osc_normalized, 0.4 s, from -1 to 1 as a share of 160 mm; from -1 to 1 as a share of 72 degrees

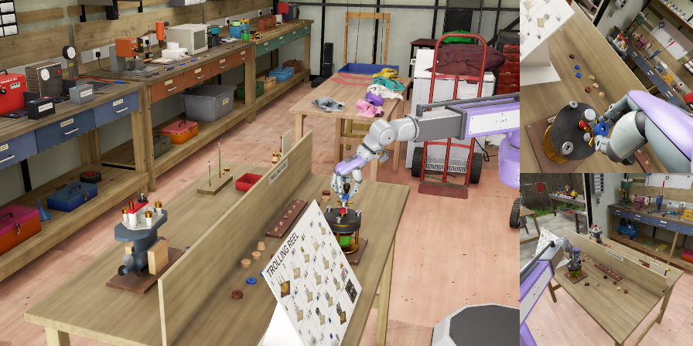R 615 471 190, 0 -1 -100, 91 42 0, 20, tips 15 29 122, 24 65 123, 6 65 123, -9 31 78, -18 32 70. Base. Camera 278 2129 907, 33 -87 -36, -93 -36 0

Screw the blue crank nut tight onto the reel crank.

[-0.001, 0.004, -0.006, 0.001, 0.000, -0.458, 0.95, 0.007, 0.067, -0.018, -0.008, -0.026, -0.008, 0.000, -0.021, -0.014, 0.001, -0.007, -0.031, 0.009, -0.008, -0.030, 0.000, 0.000, 0.000]
